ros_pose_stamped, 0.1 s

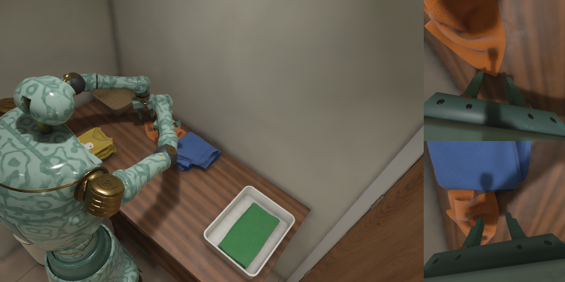R 569 -1 102, 5 1 -100, -95 -30 -5, 48. L 615 171 80, 5 -3 -100, -82 58 -6, 48. Base. Camera -173 -726 1249, 57 34 -75, 61 -78 10
right_pose: {position: {x: 0.5694, y: -0.0010, z: 0.1024}, orientation: {x: -0.806, y: 0.591, z: -0.017, w: 0.016}}
right_gripper: {position: 0.0477}
left_pose: {position: {x: 0.6146, y: 0.1712, z: 0.0799}, orientation: {x: -0.460, y: 0.888, z: -0.024, w: 0.015}}
left_gripper: {position: 0.0478}
base: {forward: 0.0000, left: 0.0000, turn_left: 0.000}

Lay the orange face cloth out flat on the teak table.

right_pose: {position: {x: 0.5742, y: -0.0023, z: 0.0990}, orientation: {x: -0.792, y: 0.610, z: -0.018, w: 0.017}}
left_pose: {position: {x: 0.6161, y: 0.1720, z: 0.0763}, orientation: {x: -0.462, y: 0.887, z: -0.026, w: 0.014}}
left_gripper: {position: 0.0483}
